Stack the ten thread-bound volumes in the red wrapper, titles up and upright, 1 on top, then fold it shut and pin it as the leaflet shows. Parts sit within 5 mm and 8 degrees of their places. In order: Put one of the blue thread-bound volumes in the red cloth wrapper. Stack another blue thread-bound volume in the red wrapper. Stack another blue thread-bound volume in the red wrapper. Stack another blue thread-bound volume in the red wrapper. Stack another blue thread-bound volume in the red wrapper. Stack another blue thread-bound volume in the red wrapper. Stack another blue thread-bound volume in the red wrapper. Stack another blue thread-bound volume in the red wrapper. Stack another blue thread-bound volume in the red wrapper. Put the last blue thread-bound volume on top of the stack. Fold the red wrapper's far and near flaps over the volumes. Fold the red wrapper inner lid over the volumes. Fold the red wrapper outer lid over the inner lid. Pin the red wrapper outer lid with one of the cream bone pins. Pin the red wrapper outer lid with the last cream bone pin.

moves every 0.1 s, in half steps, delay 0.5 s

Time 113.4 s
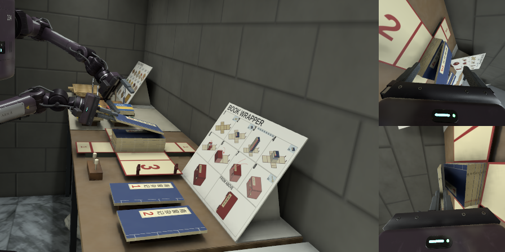C514 R440583577591526533475597491007e341582489 L441575611571557459550418472110e325511666

hold
R498496497
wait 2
R497512499499502498500
R497522499499502498525
R497514499
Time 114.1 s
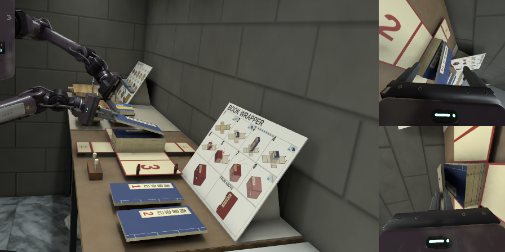C514 R440583576591526533475597491007e341582489 L441575611571557459550418472110e325511666

hold
hold
hold
hold
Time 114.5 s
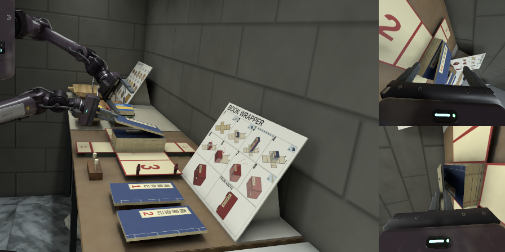C514 R440585577591526532476597491007e341582489 L441575611571557459550418472110e325511666

hold
hold
hold
Re515500498
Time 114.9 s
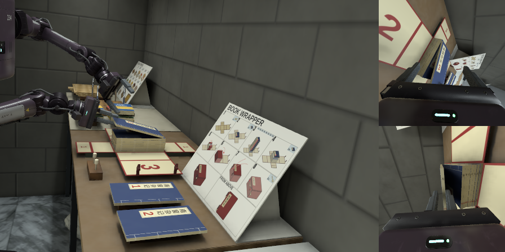C514 R440586577591526532476597491026e341582489 L441575611571557459550418472110e325511666

Re531502490
R499500498501500502500e538500488
R499512498497500511500e524498501
R499524498491500524500e509496518
R497528499489500531500
R496524498489500531500
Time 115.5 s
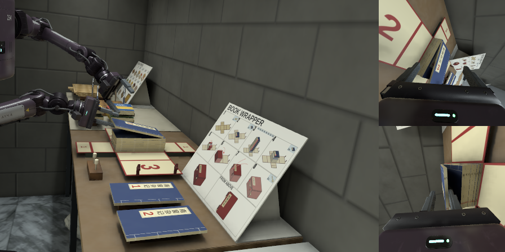C514 R440586577591526532476597491032e342582489 L441575611571557459550418472110e325511666

R489520493494500520500
R480514491
R479508489
R483500492500500500500
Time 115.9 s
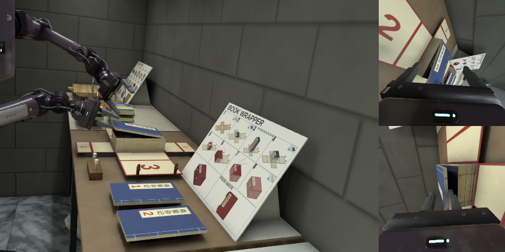C514 R440590577588535531467594488032e347582488 L441575611571557459550418472110e325511666

R501498497
R518498503
R521498503
R513498502
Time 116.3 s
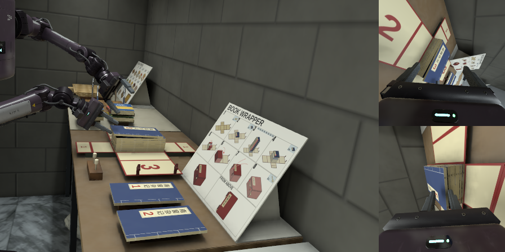C514 R438595576582550529453587483032e346582491 L441575611571557459550418472110e325511666

R506498501
hold
hold
R499498498500498500500
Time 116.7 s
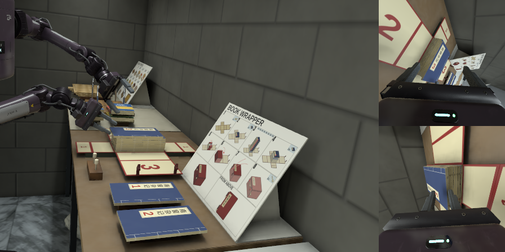C514 R438595576582550529453587483032e346582491 L441575611571557459550418472110e325511666

hold
hold
R487498475
R477496451
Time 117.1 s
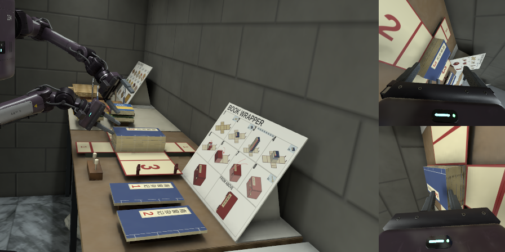C514 R440595576582550529453587483032e347581492 L441575611571557459550418472110e325511666

R477494429
R487494411501500497500
R503496399
R517498395501500497500
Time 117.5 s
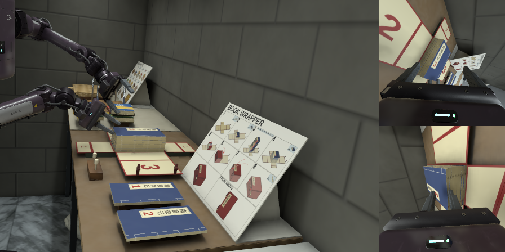C514 R440595576581550530453587483032e347582492 L441575611571557459550418472110e325511666

R524498395
R524498395502500499500
R523498394501500497500
R522500395501498497500
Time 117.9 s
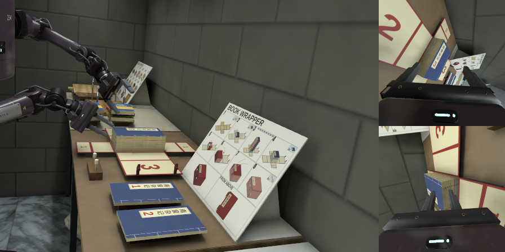C514 R436594562582550530453587483032e342583478 L441575611571557459549418472110e325511666

R524500395
R524498395501500497500e483454423
R523498394502500496500e486450429
R522500395e492444430
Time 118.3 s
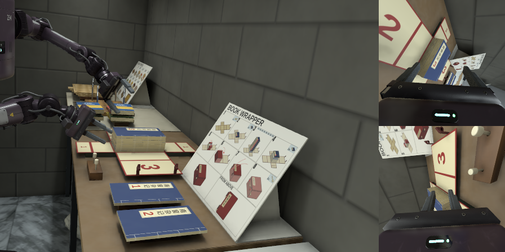C514 R441594538582548530454587483032e338579456 L441575611571557459550418472110e325511666

R524500395e496442437
R524498395501500497500
R523498394
R523500394
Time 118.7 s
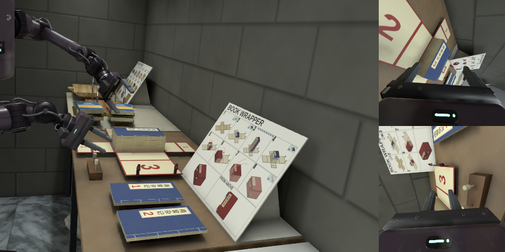C514 R446594515583547531456588483032e334570437 L441575611571557459550418472110e325511666

R524500395502498499500
R523500396501498497500
R523498396
R524498395501500497500
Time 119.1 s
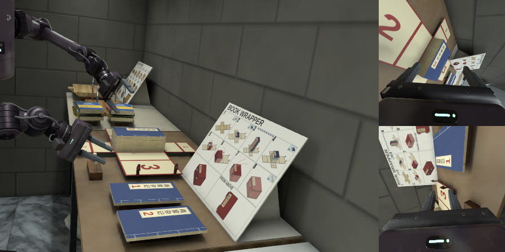C514 R451594491584545531458589484032e332556422 L441575611571557459550418472110e325511666

R524502395
R523506396
R521514402
R519520410
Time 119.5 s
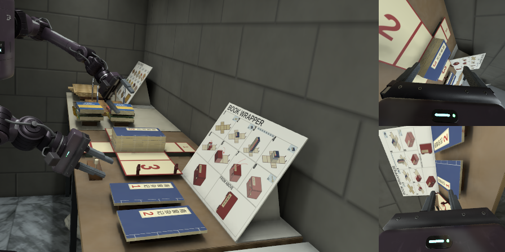C514 R457594468584544533459590484032e332544414 L441575610571557459550418472110e325511666

R515518429
R510516451
R503508475
R499502491
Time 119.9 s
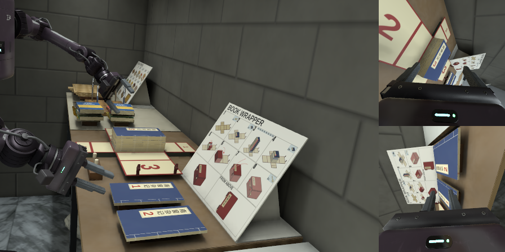C514 R462594445584543533460590484032e333538410 L441575610571557459550418472110e325511666

hold
R498498501501500497500
hold
R497498502500500500500
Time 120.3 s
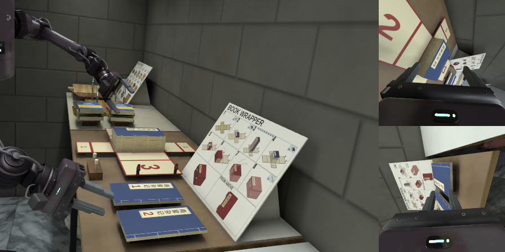C514 R466599428584543533460590485032e337538410 L441575610571557459550418472110e325511666

hold
R498502501
R508526502
R515550505
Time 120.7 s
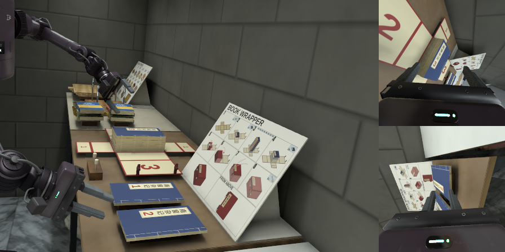C514 R466599427584542533461591485032e337539410 L441575610571557459550418472110e325511666

R522548510
R526532512
R533514515500498500500
R534504517
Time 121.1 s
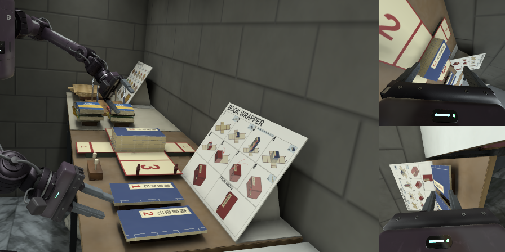C514 R466600427584542533461591485032e337539410 L441575610571557459550418472110e325511666

R525500513
R513498506
R504494502
R500488500
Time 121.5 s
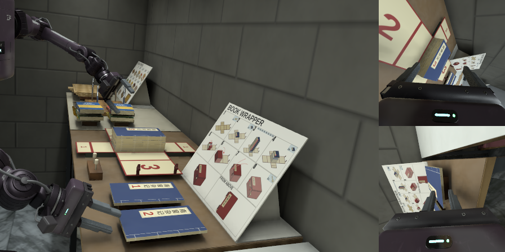C514 R471609429584542533461591485032e344547415 L441575610571557459550418472110e325511666

R497480499503502493500
R496474500505500485490
R496472500508500479500
R497472499510500478500
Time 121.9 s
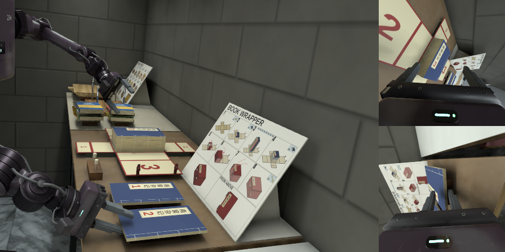C514 R478610432584542534461591484032e349550417 L441575610571557459550418472110e325511666

R497484499506500487500
R497492499501500494500
hold
R498500501500500500478
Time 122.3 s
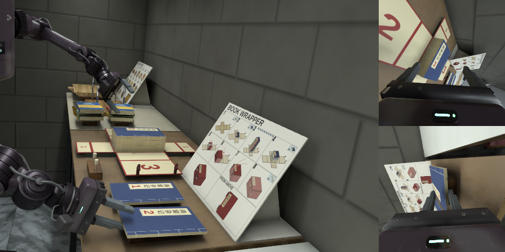C514 R477607432586537535466593486032e347550417 L441575610571557459550418472110e325511666

hold
R497498499
hold
R497494499
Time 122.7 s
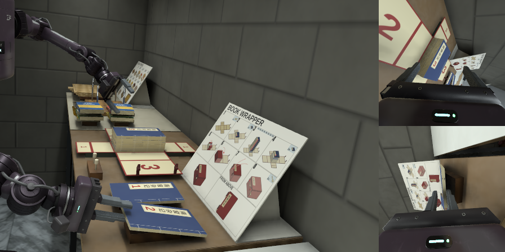C514 R477603432590526536476597490022e345552418 L441575610571557459550418472110e325511666

R497478502
R496460505
R495446508
R495440508
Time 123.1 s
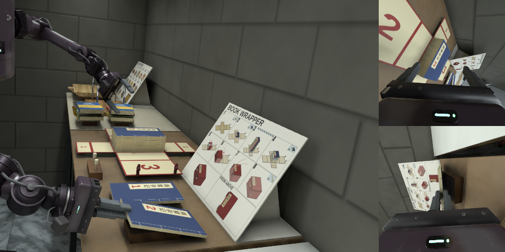C514 R477603432590526536476597490007e346552418 L441575610571557459550418472110e325511666

R497446507
R497462507
R498478504
R497488499501500497500
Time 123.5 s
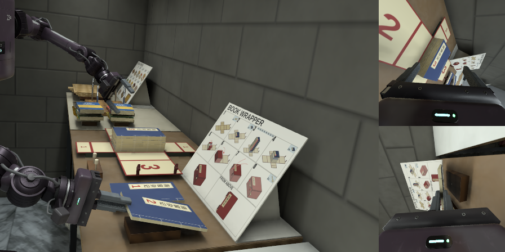C514 R477598432590527536475596490007e344550417 L441575610571557459550418472110e325511666

hold
hold
hold
hold
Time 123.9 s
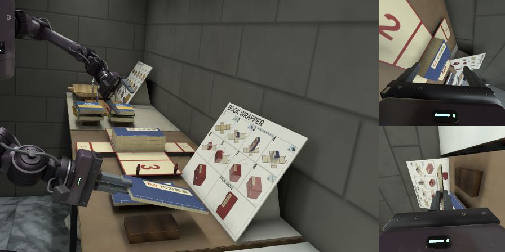C514 R477588434590527536475596490007e342545413 L441575610571557459550418472110e325511666

R498498504
hold
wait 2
R491490524
R483484548
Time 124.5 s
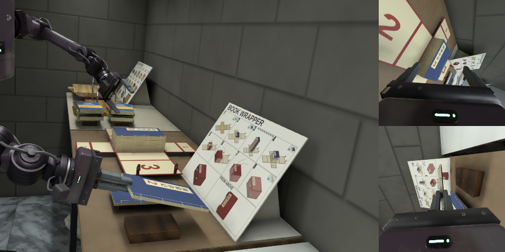C514 R477587433590526536476597490007e341545413 L441575610571557459550418472110e325511666

R478486570
R475486589
R471490598
R473490600502500499500
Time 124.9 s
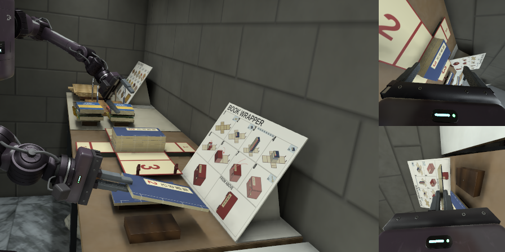C514 R477587434590526536476597490007e341545413 L441575610571557459550418472110e325511666

R471490601
R470492599
R471492598
R471490598501500497500
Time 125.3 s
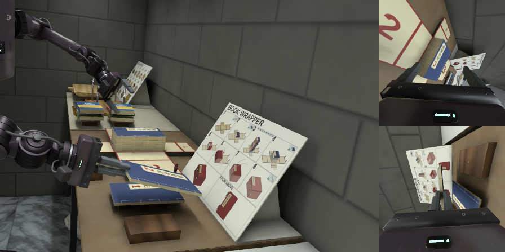C514 R472585452590526536476597490007e337546414 L441575610571557459550418472110e325511666

R473490600
R473492600
R471492598502500499500
R470492599
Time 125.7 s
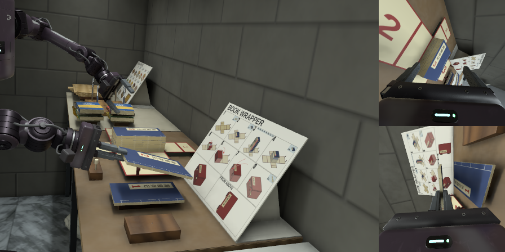C514 R466583474590526535476597491007e335551418 L441575610571557459550418472110e325511666

R470492599
R471492598500500500500
R471492598
R471492598
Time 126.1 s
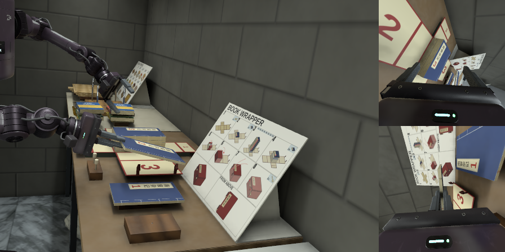C514 R461582496590525535476597491007e335561426 L441575611571557459550418472110e325511666

R470492596501502497500
R470492596
R471492598
R473492597500500500500
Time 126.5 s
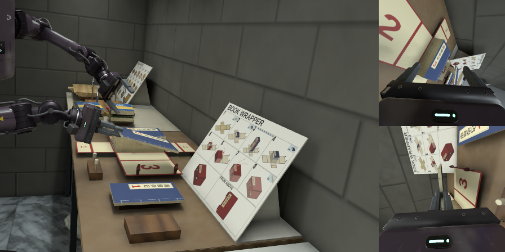C514 R455580519590526534476597491007e336572440 L441575611571557459550418472110e325511666

R473492597
R470494596
R472500591
R475508584
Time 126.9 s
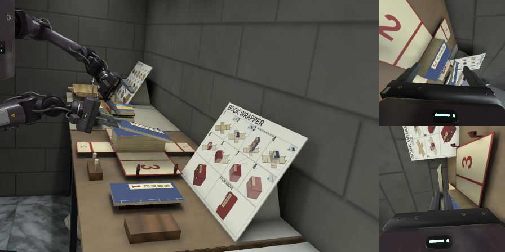C514 R449579541591525533476597491007e338580458 L441575611571557459550418472110e325511666

R481512564
R486512542
R491508520
R496502505
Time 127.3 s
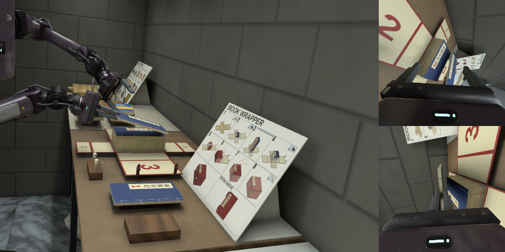C514 R443578564591526533476597491007e340583478 L441575611571557459550418472110e325511666

hold
hold
hold
R496498498502502499500
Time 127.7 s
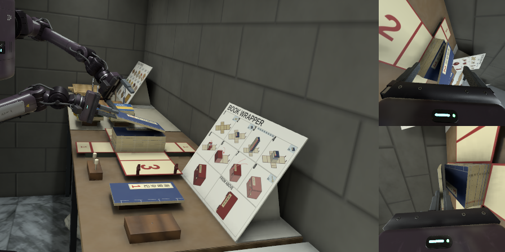C514 R440581577591526533476597491007e340582490 L441575611571557459550418472110e325511666

R496500498
R496510498
R495520496499500498525
R496514498
R499502498
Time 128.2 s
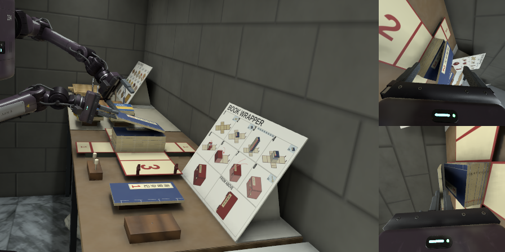C514 R440581577591526533476597491007e340582490 L441575611571557459550418472110e325511666

hold
R498498497500500500500
hold
hold
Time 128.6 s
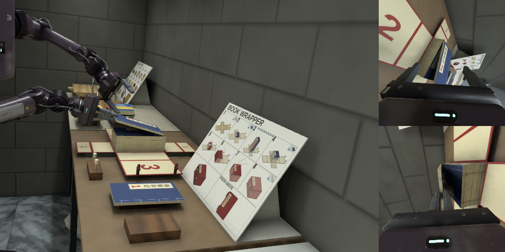C514 R439585577591526533476597491007e339582490 L441575611571557459550418472110e325511666

R497498499e517502494
Re542502484
Re553500479
Re554498481
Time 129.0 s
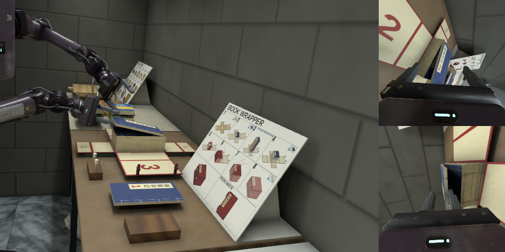C514 R439585577591526533476597491032e340582490 L441575611571557459550418472110e325511666

R499508498498500508500e541496491
R499522498492500521500
R499528498490500530500
R496526498490500532500
